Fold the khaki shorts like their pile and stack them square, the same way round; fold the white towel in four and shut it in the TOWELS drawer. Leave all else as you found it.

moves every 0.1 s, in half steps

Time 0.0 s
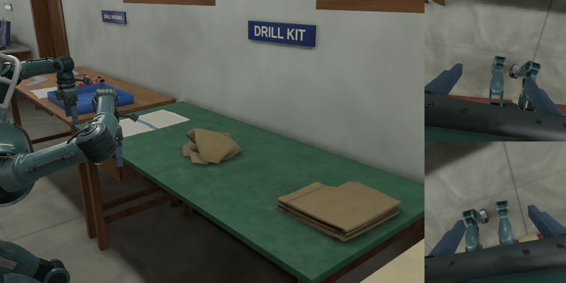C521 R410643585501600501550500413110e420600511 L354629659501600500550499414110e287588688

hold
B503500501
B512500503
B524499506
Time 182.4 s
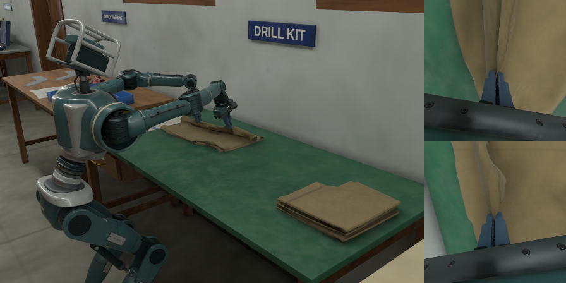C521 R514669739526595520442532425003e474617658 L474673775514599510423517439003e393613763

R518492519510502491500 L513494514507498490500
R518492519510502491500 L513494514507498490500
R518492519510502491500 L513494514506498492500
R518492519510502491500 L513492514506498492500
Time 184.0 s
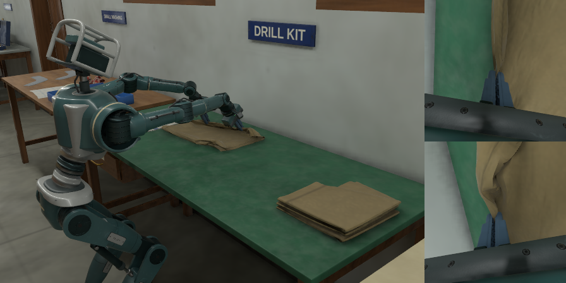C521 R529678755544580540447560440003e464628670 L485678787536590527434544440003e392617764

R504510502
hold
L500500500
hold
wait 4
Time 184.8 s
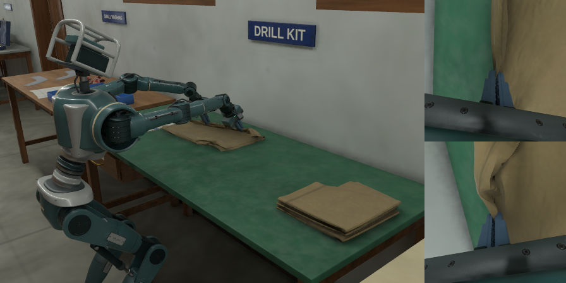C521 R529678755545580540447560440003e461630672 L485679787536590527434544440003e393618764

R502500501500502500506 L500500500499500502506
hold
R499500502500500500520 L502498501497500501519
R502498501e492500508 L504498502
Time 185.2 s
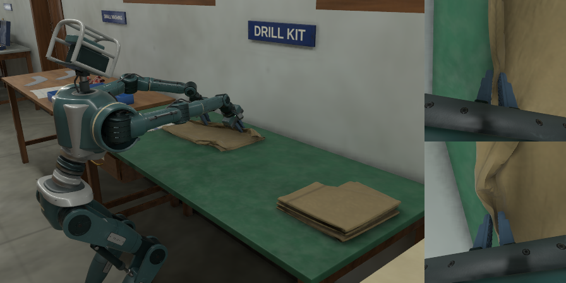C521 R530678755545580540446560440016e460630674 L485679787535590526433543439016e393618763

R502498501502500501519e484504513 L506500502500500500519
hold
L504500502
hold
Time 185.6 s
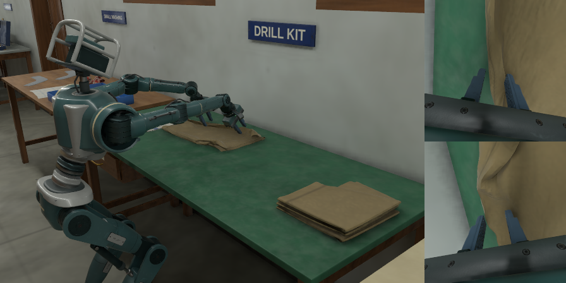C521 R530678755545580540446560441035e458630675 L486678788535590526433543439035e394619762

hold
hold
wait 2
R498502499e489502511
hold
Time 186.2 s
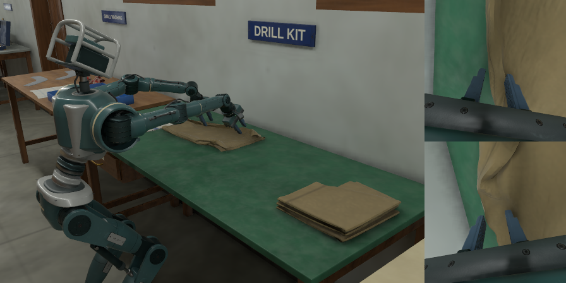C521 R530678755545580540446560441035e457631676 L486678788535590526433543439035e394619762

hold
R500502500
hold
R500498500 L500498500
R501484503498500499500e518488488 L502484501
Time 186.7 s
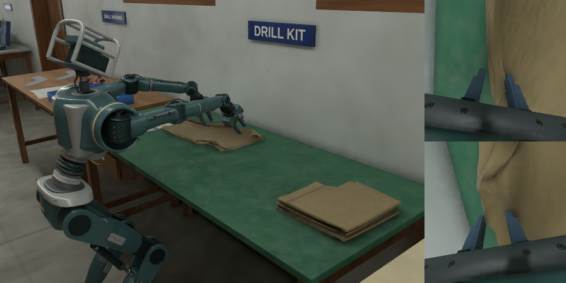C521 R529678755545580540446560441035e456631676 L486678788535590526433543439035e394619762

R502466501498500499504e528478481 L501468503500500500504
R505446493e522468483 L498450506
R505438489497498501505e520462483 L490444509499500502500
R501454477494498504500 L481458509497500503500
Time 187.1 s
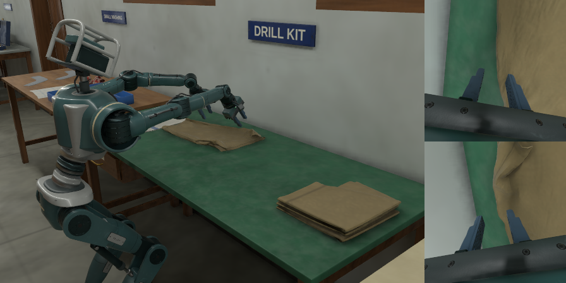C521 R530668755545581539446559440040e461624672 L485669789534590526433543439039e393614762

R499478461493498506500 L475476509495502507500
R500490454492496508500 L472486510495502507500
R498486449492496509500 L467486512494502508503
R494480437489496511500 L456482516493502510500
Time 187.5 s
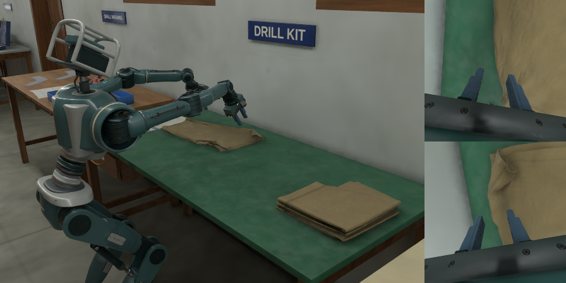C521 R530663743539586534445551434040e473618659 L478664791529593521430536438042e389612765

R496478422486494512503 L451476518493502512500
R496478418486494513500 L447474517492504514500e475480513
R493478419485494515500 L447476517492504514503e476482511
R495476420485494515500 L445476518490502513500e475486513
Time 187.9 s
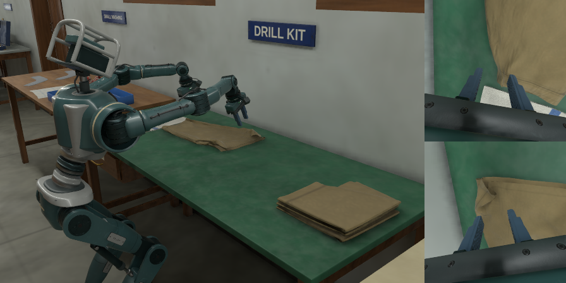C521 R529658725529592526443538427043e481612645 L466659795520597515425525438045e384608768

R496476418486494513503 L446476518490502513500e474488511
R495476420486494513500 L446476518492504514500
R496476418484496513500 L446474520492504514500
R495476420484496513500 L446474518491502511500
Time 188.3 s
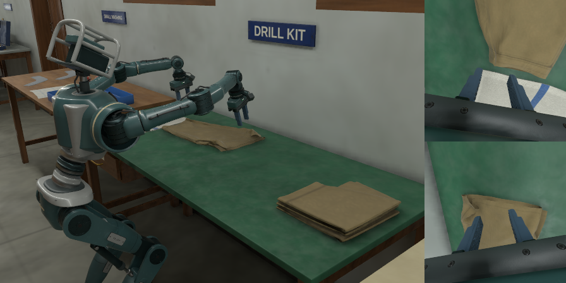C521 R528653708519597517443525421046e484609633 L454653799511599507422513439045e379606771

R496476418486494513500 L445476518493502512504
R496476418486494513500 L445474518492504514500
R497476425486496513503 L452476516493502512500
R498482443489496511500 L461482514493502510500
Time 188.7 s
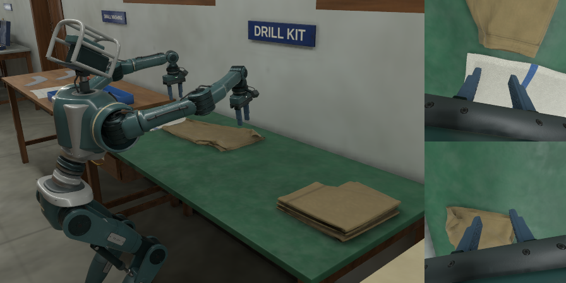C521 R527648691509599507445511417049e485606623 L443648802503600501420503440049e374604773

R499488462493498506500 L474488511495502507500
R499494482 L488494503498500504500
R500498496497500501500
R500502500
